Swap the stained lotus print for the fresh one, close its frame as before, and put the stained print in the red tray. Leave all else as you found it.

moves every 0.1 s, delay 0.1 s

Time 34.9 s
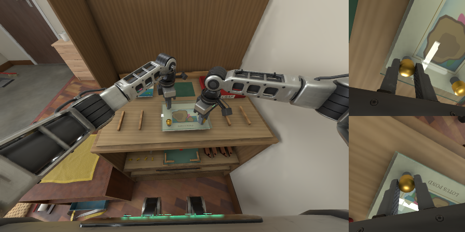C551 R531607331500600500429500430025e593542295 L491607355500600500529500404025e444558300

hold
hold
R500500500500509500511 L500500500500510500511
R500500500500521500500 L500500500500522500500
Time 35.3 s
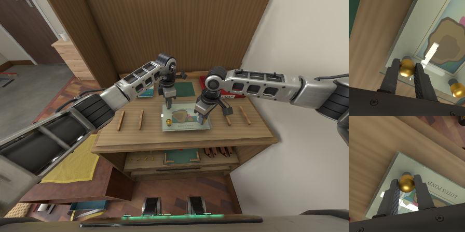C551 R531607331500600500429500429026e593542295 L491607355500600500529500404025e444558300

R500500500500539500500 L500500500500538500500
R500500500500553500500e500503499 L500500500500552500500
R500500500500559500500 L500501500500559500500e498496501
R500500500500560499500 L500500500500561500500
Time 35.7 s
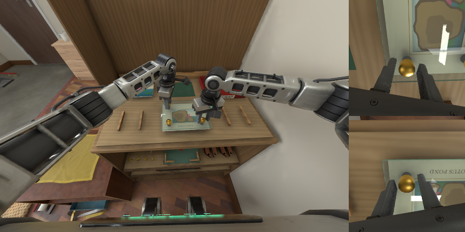C551 R531607331500600500401500483036e593544295 L491607355500600500468500405036e443556301

R501500500500561499500 L500500500500561500500
R500500500500561500500 L500500501500561500500
R500500499500561500500e500504499 L500500500500561500500
R500500500500561500500 L500499500500560500500
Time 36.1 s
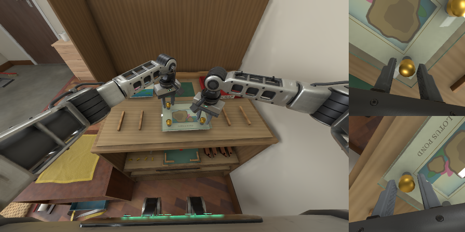C551 R531607330500600500425500567036e593546294 L491607355500600500406500466036e442554302

R500500500500561500500 L500500500500560500500
R500501500500561500500 L500500500500561500500
R500500500500561500500 L500500500500561500500
R500500500500561500500 L500500500500561499500
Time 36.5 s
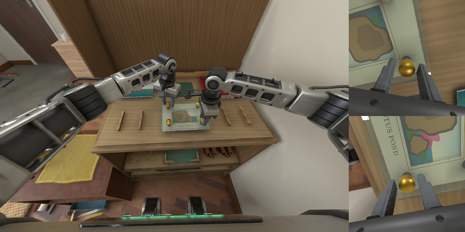C551 R531607330500600500505500600036e593549294 L490607355500600500414500552036e441551303

R500500500500561500500e499504499 L500500500499561500500
R499500500500560500500 L500500500500561500500
R500500500500560500500 L501500500500561500500
R500501500500561500500 L500500500500561500500e499499500
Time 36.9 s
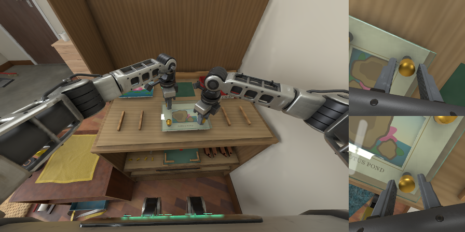C551 R531607330500600500581500558036e593551293 L491607355500600500487500599036e440548304

R500500500500561500500 L500500500500561500500
R500500500500561500500 L500500500500561500500
R500500500500561500500 L499499500500560500500
R500500500500561500500e497507498 L500500500500560500500
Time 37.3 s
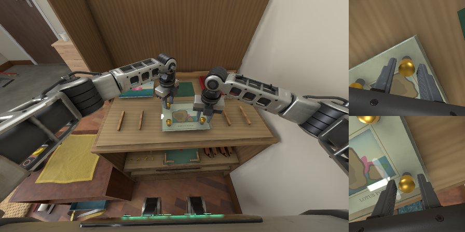C551 R531607330500600500596500473036e592556291 L491607355500600500569500572036e440547304

R500500500500561500500 L500501500500561500500
R500500500500561500500 L500500500499561500500
R500500499500561500500 L500500500500561500500
R500500500500556500500e496508498 L501500500500557500500
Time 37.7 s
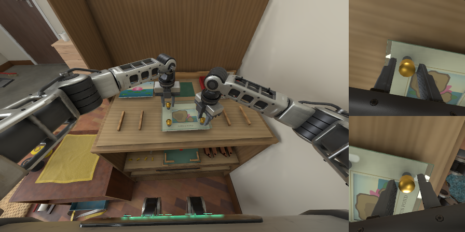C551 R531607330500600500539500408036e590560290 L490607355500600500600500491036e440545305

R500500500500536500500 L500500500500536500500
L500500500500513500500
R500500500500502500500 L499500500500502500500
hold
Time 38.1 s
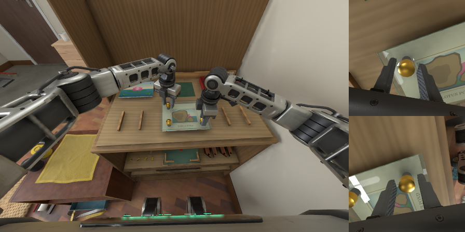C551 R531607330500600500496500400036e589562289 L491607355500600500587500450036e439544305

L500500500
R500500500500498500482 L500500500500498500482
R500500500500490500500 L501500500500491500500
R500500500500479500500 L500500500500480500500
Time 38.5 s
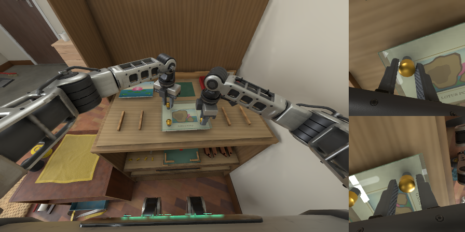C551 R531607330500600500499500400025e589562289 L490607355500600500588500452025e439544305

R500500500500463500500 L500500500500462500500
R500500500500448500500 L500500500500447500500
R500500500500441500500 L500500500500441500500e500506498
R500500500500439500504 L500500500500439500504
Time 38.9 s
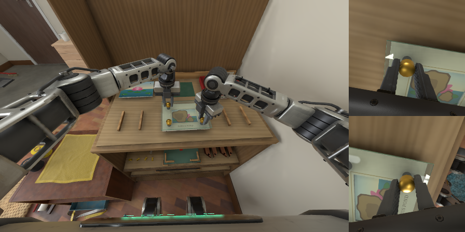C551 R531607330500600500556500417025e590560290 L490607355500600500599500511025e440545305

R500500500500439500500e503488504 L500500500500439500500
R500500500500439500500 L500500500500439500500
R500500500500439500500 L500500500500439500500
R500500500500439500500 L500500500500439500500
